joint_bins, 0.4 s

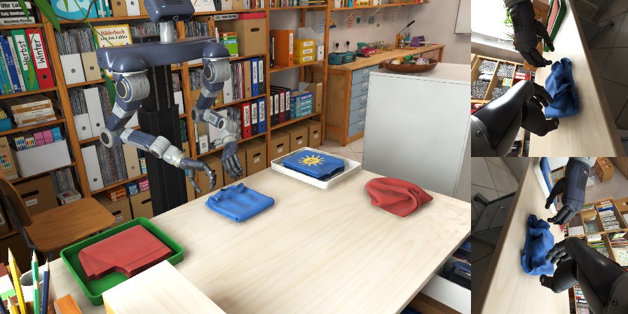R joints -9 -35 -2 123 30 -35 -82, 362 -104 73, 59 -13 -80, 41 90 15, 32, tips 15 23 124, 21 70 125, 4 70 125, -13 71 122, -28 73 109. L joints -6 -32 -11 121 21 -36 -77, 367 65 73, 59 10 -80, -37 92 -16, 32, tips 15 -24 124, 21 -71 125, 4 -70 125, -13 -71 122, -28 -72 109. Torso joints 577. Base. Camera 1386 -839 717, -69 61 -38, 68 74 -5

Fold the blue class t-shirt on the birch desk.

142 132 133 145 133 93 159 84 128 128 128 128 128 128 128 128 128 128 128 128 128 128 128 141 132 130 145 134 94 157 84 128 128 128 128 128 128 128 128 128 128 128 128 128 128 128 128 128 128 128
